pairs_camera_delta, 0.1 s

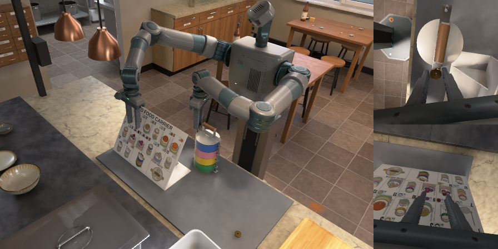R -262 -6 1438, -4 81 59, -73 -43 53, 49. L 56 0 1464, -4 81 58, -44 51 -74, 33. Base. Camera 1102, 4 -81 -59

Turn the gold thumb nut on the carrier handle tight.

R: position x=+0 y=+0 z=+0 | L: position x=-1 y=+0 z=+0 rotation rx=+1.5 ry=-28.2 rz=-20.6 grip=+9 | base forward=+0 left=+0 turn_left=+0.0
